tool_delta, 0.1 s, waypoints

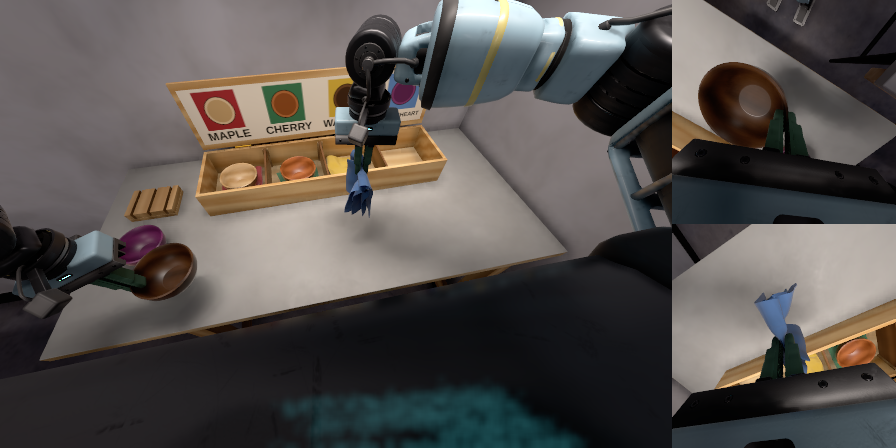R 55 331 376, 1 100 -1, -100 1 3, 5. L -376 407 146, 15 99 8, -87 17 -46, 5. Base. Head -12 55. Camera 550, 0 82 57, 100 0 0

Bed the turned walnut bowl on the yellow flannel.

R495507499500500475499 L500497483499500500496 B500500500 E498498
